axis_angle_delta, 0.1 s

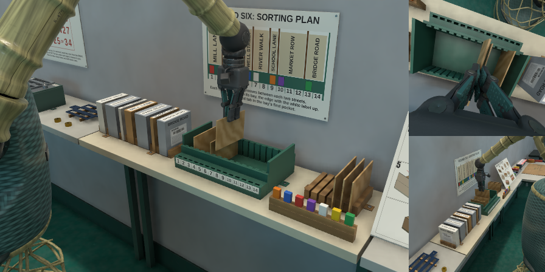R 729 31 173, -5 -3 -100, -51 86 0, 3. Base. Camera 294 -976 585, 30 87 -40, 94 -34 -3

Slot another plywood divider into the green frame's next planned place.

position: 0.1 0.1 -0.3; gripper: 0.0
base: 0.0 0.0 0.0
